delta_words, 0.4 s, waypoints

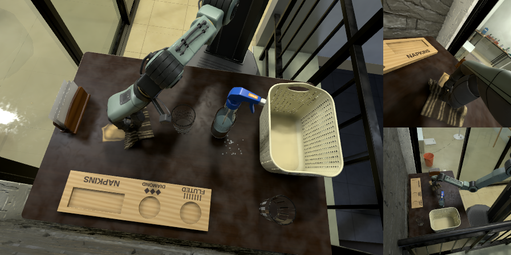R -154 635 245, 1 100 -6, -99 0 -15, 0, tips 20 43 149, 27 63 151, 5 62 149, -16 59 146. Base. Camera 1401, 6 93 36, 100 -6 0

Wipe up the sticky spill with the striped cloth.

R left 2 down 13 near 1 tipaway 0 close 1t505539482i498476489m501490495r500500500 B500500500
